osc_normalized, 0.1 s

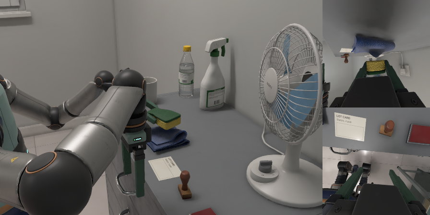R 365 -250 65, -1 0 -100, 1 -100 0, 80. L 536 24 73, 54 -75 -38, 81 59 -1, 46. Camera 193 -833 513, 35 84 -40, 92 -39 -1

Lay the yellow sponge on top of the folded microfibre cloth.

[0.000, 0.000, 0.000, 0.000, 0.000, 0.000, -1.00, 0.000, 0.000, -0.008, 0.000, 0.000, 0.000, -0.13]
